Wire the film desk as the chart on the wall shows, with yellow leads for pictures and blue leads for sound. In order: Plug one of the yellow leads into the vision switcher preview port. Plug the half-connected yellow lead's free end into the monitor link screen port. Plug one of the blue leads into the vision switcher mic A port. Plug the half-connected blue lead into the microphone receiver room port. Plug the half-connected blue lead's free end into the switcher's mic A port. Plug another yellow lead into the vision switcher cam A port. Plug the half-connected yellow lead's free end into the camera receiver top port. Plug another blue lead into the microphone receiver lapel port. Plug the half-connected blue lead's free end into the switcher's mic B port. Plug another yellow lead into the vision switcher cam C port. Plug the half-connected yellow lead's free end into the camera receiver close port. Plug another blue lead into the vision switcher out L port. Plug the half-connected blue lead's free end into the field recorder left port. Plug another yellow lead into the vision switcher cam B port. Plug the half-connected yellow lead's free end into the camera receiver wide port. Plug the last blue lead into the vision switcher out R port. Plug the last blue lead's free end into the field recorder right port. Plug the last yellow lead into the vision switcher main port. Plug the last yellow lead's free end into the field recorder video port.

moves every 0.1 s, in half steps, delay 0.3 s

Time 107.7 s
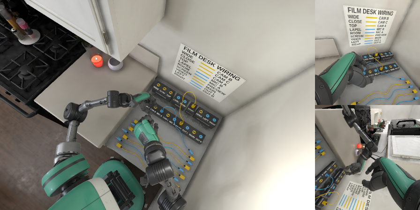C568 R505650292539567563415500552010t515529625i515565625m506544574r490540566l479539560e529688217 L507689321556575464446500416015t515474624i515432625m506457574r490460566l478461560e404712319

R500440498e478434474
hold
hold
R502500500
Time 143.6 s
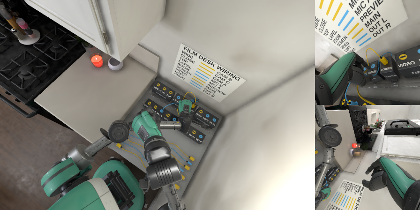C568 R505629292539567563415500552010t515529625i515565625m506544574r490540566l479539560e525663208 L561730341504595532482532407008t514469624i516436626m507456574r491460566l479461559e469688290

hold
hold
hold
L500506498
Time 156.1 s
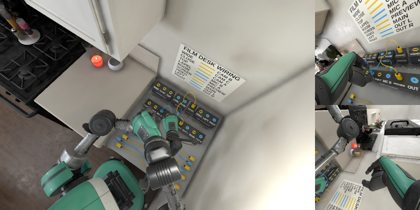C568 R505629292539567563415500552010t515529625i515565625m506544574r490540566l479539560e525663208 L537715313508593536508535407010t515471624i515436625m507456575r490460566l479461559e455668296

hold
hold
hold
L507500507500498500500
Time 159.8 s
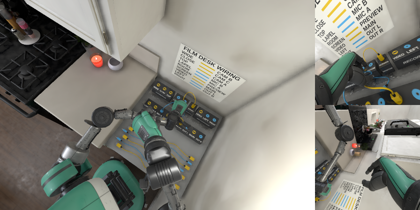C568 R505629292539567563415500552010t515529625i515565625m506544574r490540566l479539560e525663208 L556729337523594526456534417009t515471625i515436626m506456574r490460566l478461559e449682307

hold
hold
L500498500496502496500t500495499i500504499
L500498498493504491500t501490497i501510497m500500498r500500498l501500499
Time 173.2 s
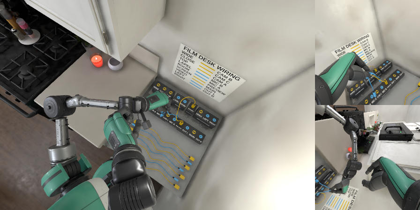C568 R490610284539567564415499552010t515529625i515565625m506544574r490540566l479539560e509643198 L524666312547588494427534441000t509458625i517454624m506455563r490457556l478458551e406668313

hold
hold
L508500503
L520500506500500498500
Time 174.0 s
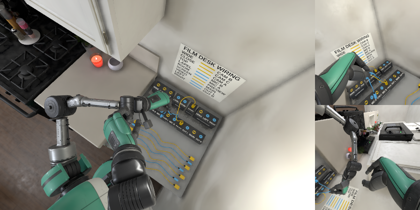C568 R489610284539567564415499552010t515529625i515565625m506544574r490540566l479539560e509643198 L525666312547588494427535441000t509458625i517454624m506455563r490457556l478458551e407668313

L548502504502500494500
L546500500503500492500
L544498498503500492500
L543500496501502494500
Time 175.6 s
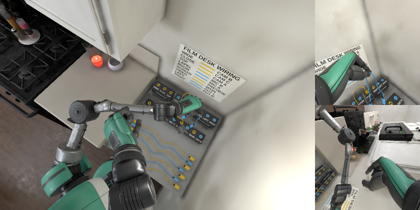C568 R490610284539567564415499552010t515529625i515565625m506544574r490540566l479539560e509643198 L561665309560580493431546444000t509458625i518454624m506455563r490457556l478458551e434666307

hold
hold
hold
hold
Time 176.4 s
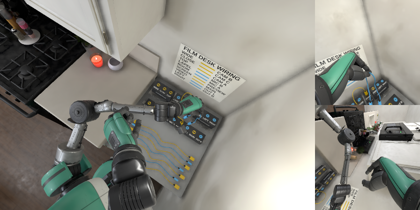C568 R490610284539567564415499552010t515529625i515565625m506544574r490540566l479539560e509643198 L561665309561579493432547444000t509458625i518454624m506455563r490457556l478458551e434666307

hold
hold
hold
hold
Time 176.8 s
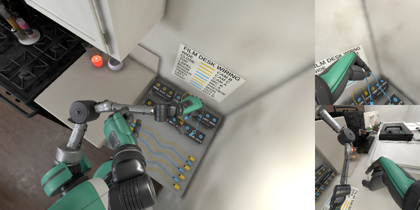C568 R490610284539567564415499552010t515529625i515565625m506544574r490540566l479539560e509643198 L562665308561579493432547444000t509458625i518454624m506455563r490457556l478458551e434666307

hold
hold
hold
hold
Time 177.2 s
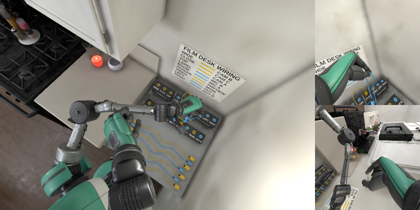C568 R490610284539567564415499552010t515529625i515565625m506544574r490540566l479539560e509643198 L562665308561579493432547444000t509458625i518454624m506455563r490457556l478458551e434666307

hold
hold
hold
hold
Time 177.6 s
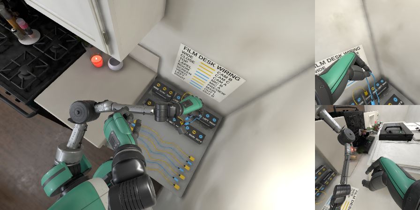C568 R490610284539567564415499552010t515529625i515565625m506544574r490540566l479539560e509643198 L562665308561579493432547444000t509458625i518454624m506455563r490457556l478458551e434666307

hold
hold
hold
hold
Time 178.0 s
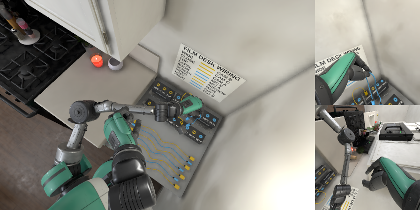C568 R490610284539567564415499552010t515529625i515565625m506544574r490540566l479539560e509643198 L562665308561579493432547444000t509458625i518454624m506455563r490457556l478458551e434666307

hold
hold
hold
hold
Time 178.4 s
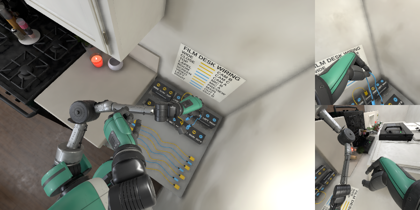C568 R490610284539567564415499552010t515529625i515565625m506544574r490540566l479539560e509643198 L562665308561579493432547444000t509458625i518454624m506455563r490457556l478458551e434666307

hold
hold
hold
hold
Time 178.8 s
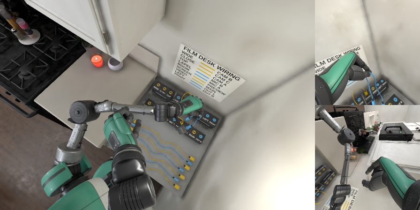C568 R490610284539567564415499552010t515529625i515565625m506544574r490540566l479539560e509643198 L562665308561579493432547444000t509458625i518454624m506455563r490457556l478458551e434666307

hold
hold
hold
hold
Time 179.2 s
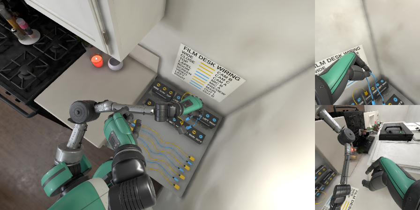C568 R490610284539567564415499552010t515529625i515565625m506544574r490540566l479539560e509643198 L562665308561579493432547444000t509458625i518454624m506455563r490457556l478458551e434666307

L503500492498502502500
L505502482498506502500
L509506471496508504500
L511510463494508503500
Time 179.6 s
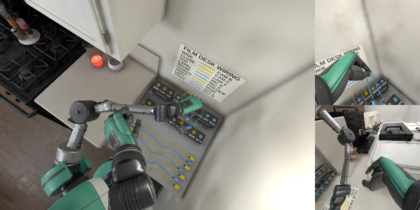C568 R490610284539567564415499552010t515529625i515565625m506544574r490540566l479539560e509643198 L562665308561579492432547444000t509458625i518454624m506455563r490457556l478458551e434666307

L512512459494510503500
L512514459494512503500e512500495
L511516461492512503500
L511518463492512503500
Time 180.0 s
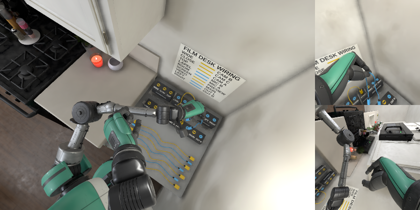C568 R490610284539567564415499552010t515529625i515565625m506544574r490540566l479539560e509643198 L564667302558580486427543447000t509458625i518454624m506455563r490457556l478458551e437666306

L511522463492512505500
L511522465494512505500
L511524469494512505500
L509524469494512505500
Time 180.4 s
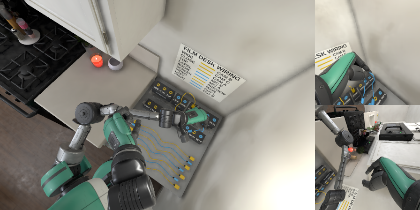C568 R489610284539567564415500552010t515529625i515565625m506544574r490540566l479539560e510643198 L566671293554581477422538451000t509458625i518454624m506455563r490457556l478458551e440667306

L507528466492512505500
L507532468494510505500
L509536471494510505500
L509536471494510505500
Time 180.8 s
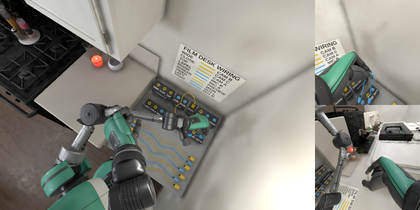C568 R490610284539567564415499552010t515529625i515565625m506544574r490540566l479539560e509643198 L568676286548582468416533456000t509458625i518454624m506455563r490457556l478458551e443670305

L506540476496510504500e506512501
L504540482498508502500e504510502
L499542492498506502500
L496540498
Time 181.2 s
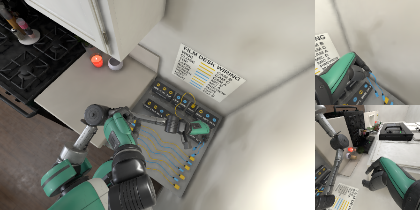C568 R490610284539567564415499552010t515529625i515565625m506544574r490540566l479539560e509643198 L569683280543582462412528461000t509458625i518454624m506455563r490457556l478458551e446674305

L494542503
L490542505500498500500
L485540509500496502500
L479538512500494502500
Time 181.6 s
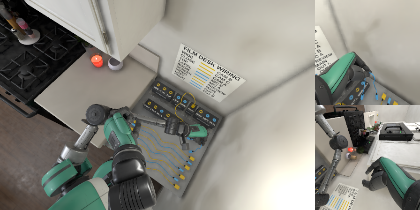C568 R490610284539567564415499552010t515529625i515565625m506544574r490540566l479539560e509643198 L570692278540582459410526464000t509458625i518454624m506455563r490457556l478458551e446677307

L475534516500494502500
L472532518500492504500
L472530520500490504500e471496512
L472530520498490502500
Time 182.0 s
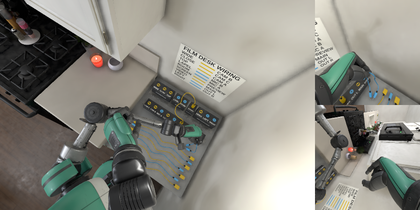C568 R490610284539567564415499552010t515529625i515565625m506544574r490540566l479539560e509643198 L566702280541582460411525461000t509458625i518454624m506455563r490457556l478458551e443680310

L470528518498490502500
L470530518500490504500
L470526520500490502500
L470528520500490502500
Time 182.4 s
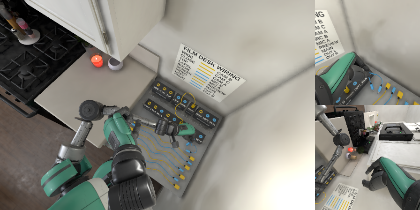C568 R490610284539567564415499552010t515529625i515565625m506544574r490540566l479539560e509643198 L560708284542582462414523455000t509458625i518454624m506455563r490457556l478458551e437680312

L468530517500488502500
L468528517498488502500
L470528518498490502500e473502508
L470530518500490502500e475502506
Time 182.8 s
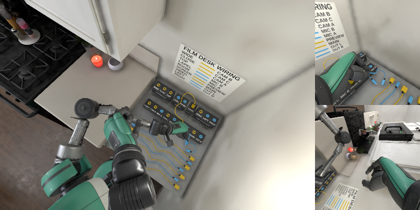C568 R490610284539567564415499552010t515529625i515565625m506544574r490540566l479539560e509643198 L554715289544583465417522448000t509458625i518454624m506455563r490457556l478458551e431682315

L473530516500490502500
L470530518500490502500
L470530518500492500500
L473530516500492500500
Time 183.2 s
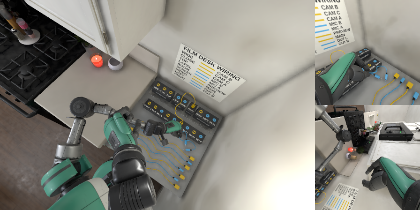C568 R490610284539567564415499552010t515529625i515565625m506544574r490540566l479539560e509643198 L548721292546583468422521441000t509458625i518454624m506455563r490457556l478458551e425683317

L473532516500492500500
L473532516500492500500
L473532516500492500500
L473534516502490500500
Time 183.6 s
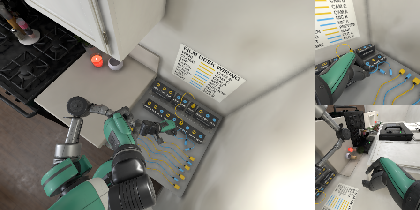C568 R490610284539567564415499552010t515529625i515565625m506544574r490540566l479539560e509643198 L542727296548583471426520436000t509458625i518454624m506455563r490457556l478458551e419687319

L475534514502490500500
L475534514500490500500
L477532514500492500500e480514502
L479532512500492500500e486510501
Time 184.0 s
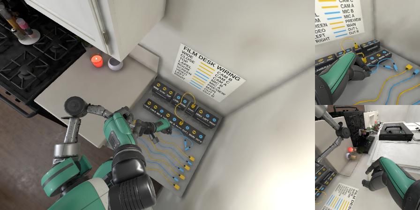C568 R490610284539567564415499552010t515529625i515565625m506544574r490540566l479539560e509643198 L536735300550583475430521432000t509458625i518454624m506455563r490457556l478458551e414691320

L483526509500494500500
L487518507500494502500
L494510503
hold
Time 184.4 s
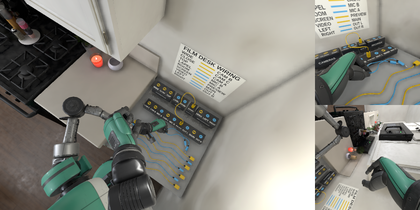C568 R490610284539567564415499552010t515529625i515565625m506544574r490540566l479539560e509643198 L532741303552583478435521427000t509458625i518454624m506455563r490457556l478458551e410694320

hold
hold
hold
L494500501
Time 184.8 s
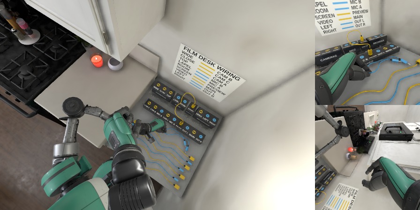C568 R490610284539567564415499552010t515529625i515565625m506544574r490540566l479539560e509643198 L531743303551583479436521426000t509458625i518454624m506455563r490457556l478458551e409695320

L488504505500498500500
L481506508500496500500
L477508508500496500500
L475510510500496500500
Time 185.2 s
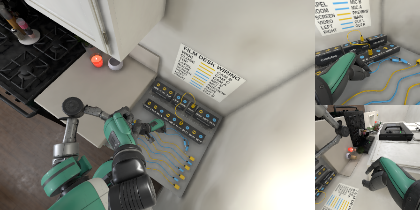C568 R490610284539567564415499552010t515529625i515565625m506544574r490540566l479539560e509643198 L530744304551583479436521426000t509458625i518454624m506455563r490457556l478458551e409695320

L475510510500496500500
L481506508500496500500
L486504505t508480493
L492502503500498500500t507488496i501506497m500501502r500501502l500501501
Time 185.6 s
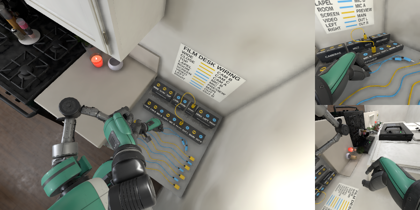C568 R490610284539567564415499552010t515529625i515565625m506544574r490540566l479539560e509643198 L525745306552583480438521424000t509458625i518454624m506455563r490457556l478458551e404697320

Lt507505499i499490501m500500506r500501503l500501503
Lt506516500i497479502m500501510r500502508l501502507
Lt507518500i498477501m500501508r500501505l501501504
Lm500501504
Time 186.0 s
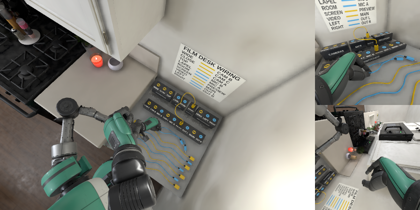C568 R490610284539567564415499552010t515529625i515565625m506544574r490540566l479539560e509643198 L522746307553583481440521423000t509457624i517454624m506456564r490458557l478459552e401698320

Lt500505500i499495500m500500502r500500502l500500502
hold
L500496500r500500502
L502482500496502498500i500501500r500500502l501500501
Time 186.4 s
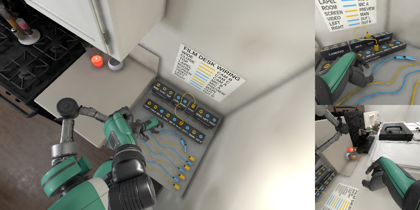C568 R490610284539567564415499552010t515529625i515565625m506544574r490540566l479539560e509643198 L523746307553583481440521423016t515475624i516431625m506457573r490459563l478460557e401698320

L502468500494504498500
L504456496492504497500
L507448493492506497500e496476498
L511446489492506497500
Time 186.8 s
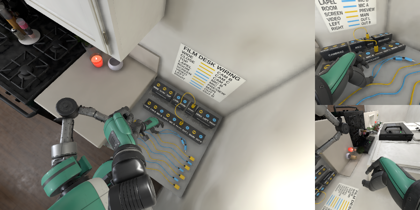C568 R490610284539567564415499552010t515529625i515565625m506544574r490540566l479539560e509643198 L523744307553582479439520423017t515475624i515431625m506457574r490459566l479461559e401698320

L513450487490504499500
L513460485490504499500
L511470487492504497500
L505484492
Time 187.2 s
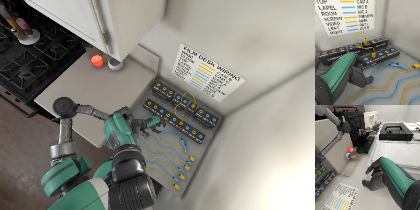C568 R490610284539567564415499552010t515529625i515565625m506544574r490540566l479539560e509643198 L524734305554580473437517424016t515475624i515431625m506457574r490459566l479461559e400693319

hold
hold
L500500500
L502498500500502500500t500499500
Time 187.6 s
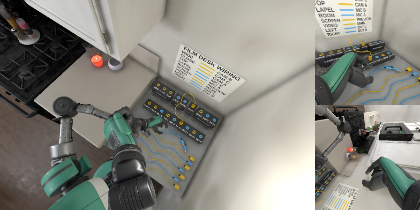C568 R490610284539567564415499552010t515529625i515565625m506544574r490540566l479539560e509643198 L526728303554578468435514425016t515475624i515431625m506457574r490459566l479461559e401692319

L510488499498512500500t501495499i501505499m500500499r500500499
L522474496496522502500t500498500i500502500m500499500r500501500
L541462487496530502500t500496499i500504499m500500499
L560456481496536502500t500501500i499500500m500500501
L574468478496538502500t500497499i500503499m500501500
